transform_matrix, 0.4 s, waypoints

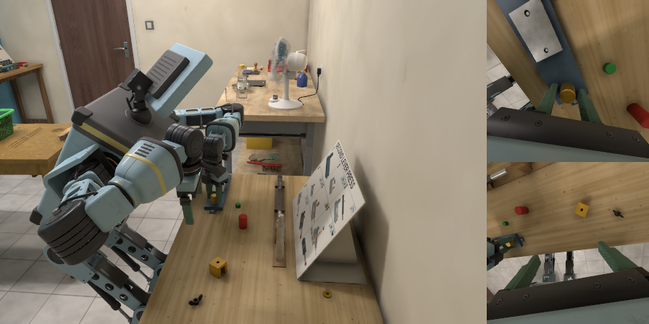R 364 -267 212, 0 19 -98, 0 -98 -19, 110. L 357 56 40, 0 1 -100, 79 -61 -1, 39. Base. Camera 581 -1077 732, -9 90 -43, 100 9 -1
right matrix: 1.000 -0.001 0.000 0.364 -0.002 -0.981 0.191 -0.267 0.000 -0.191 -0.981 0.212; gripper: 0.110
left matrix: 0.614 0.790 0.004 0.357 0.789 -0.614 0.014 0.056 0.013 -0.005 -1.000 0.040; gripper: 0.039
base: 0.000 0.000 0.000

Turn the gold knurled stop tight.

right matrix: 1.000 -0.001 0.000 0.364 -0.001 -0.981 0.192 -0.267 -0.001 -0.192 -0.981 0.212
left matrix: -0.295 0.956 0.003 0.358 0.955 0.295 0.011 0.056 0.010 0.006 -1.000 0.040
